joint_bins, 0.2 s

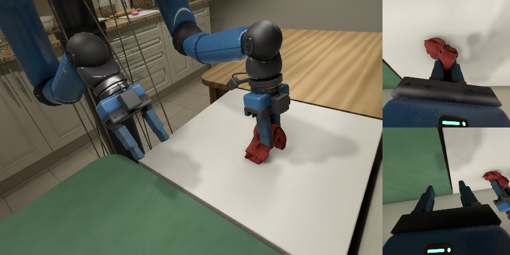R joints -4 -13 135 -3 -86 4, 453 -200 911, 59 -1 -81, 1 100 0, 60. L joints -20 30 75 -1 -95 4, 618 22 848, 17 -5 -98, 28 96 0, 17. Torso joints 652. Base. Camera 783 -399 1199, -58 58 -57, 76 64 -12

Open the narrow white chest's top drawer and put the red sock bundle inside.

128 128 128 128 128 128 162 122 114 171 121 106 153 23 128 128 128 128
